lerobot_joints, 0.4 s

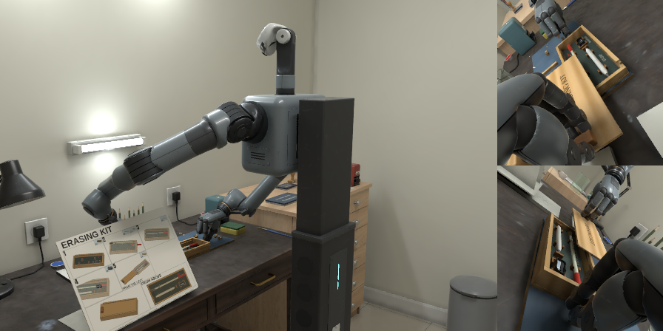R joints 40 47 -93 84 7 16 38, 457 -23 30, 8 35 -93, 22 91 36, 0, tips 14 38 123, 24 48 124, 6 44 69, -13 41 61. L joints 30 62 -50 80 111 -61 -87, 498 318 71, -1 -1 -100, -2 100 -1, 9, tips 16 -35 123, 25 -61 125, 6 -61 124, -13 -42 57. Torso joints 755. Base. Camera -901 1301 696, 64 -75 -19, -76 -65 0
{"right_j1.pos": 40.1, "right_j2.pos": 46.6, "right_j3.pos": -93.0, "right_j4.pos": 84.1, "right_j5.pos": 7.0, "right_j6.pos": 16.0, "right_j7.pos": 38.4, "right_grip.pos": 0, "right_thumb_x.pos": 14.5, "right_thumb_y.pos": 38.3, "right_thumb_z.pos": 122.7, "right_index_x.pos": 23.6, "right_index_y.pos": 48.0, "right_index_z.pos": 124.0, "right_middle_x.pos": 5.6, "right_middle_y.pos": 43.8, "right_middle_z.pos": 69.1, "right_ring_x.pos": -13.3, "right_ring_y.pos": 40.7, "right_ring_z.pos": 61.4, "left_j1.pos": 30.2, "left_j2.pos": 62.3, "left_j3.pos": -50.1, "left_j4.pos": 79.8, "left_j5.pos": 111.4, "left_j6.pos": -61.1, "left_j7.pos": -87.1, "left_grip.pos": 10, "left_thumb_x.pos": 16.4, "left_thumb_y.pos": -35.2, "left_thumb_z.pos": 122.8, "left_index_x.pos": 24.8, "left_index_y.pos": -61.0, "left_index_z.pos": 124.7, "left_middle_x.pos": 5.6, "left_middle_y.pos": -61.1, "left_middle_z.pos": 124.5, "left_ring_x.pos": -13.5, "left_ring_y.pos": -42.0, "left_ring_z.pos": 56.9, "t1.pos": 754.8, "forward.pos": 0.0, "left.pos": 0.0, "turn_left.pos": 0.0}

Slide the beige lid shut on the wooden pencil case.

{"right_j1.pos": 40.1, "right_j2.pos": 46.6, "right_j3.pos": -93.0, "right_j4.pos": 84.1, "right_j5.pos": 7.0, "right_j6.pos": 16.0, "right_j7.pos": 38.4, "right_grip.pos": 0, "right_thumb_x.pos": 15.4, "right_thumb_y.pos": 42.1, "right_thumb_z.pos": 121.7, "right_index_x.pos": 23.6, "right_index_y.pos": 50.2, "right_index_z.pos": 124.1, "right_middle_x.pos": 5.6, "right_middle_y.pos": 43.8, "right_middle_z.pos": 69.0, "right_ring_x.pos": -13.2, "right_ring_y.pos": 40.7, "right_ring_z.pos": 61.3, "left_j1.pos": 24.6, "left_j2.pos": 67.1, "left_j3.pos": -46.0, "left_j4.pos": 77.6, "left_j5.pos": 115.7, "left_j6.pos": -64.7, "left_j7.pos": -95.5, "left_grip.pos": 0, "left_thumb_x.pos": 21.8, "left_thumb_y.pos": -69.8, "left_thumb_z.pos": 104.6, "left_index_x.pos": 22.7, "left_index_y.pos": -40.4, "left_index_z.pos": 116.2, "left_middle_x.pos": 5.6, "left_middle_y.pos": -42.8, "left_middle_z.pos": 115.4, "left_ring_x.pos": -13.2, "left_ring_y.pos": -41.2, "left_ring_z.pos": 57.4, "t1.pos": 755.0, "forward.pos": 0.1, "left.pos": -0.2, "turn_left.pos": 0.0}
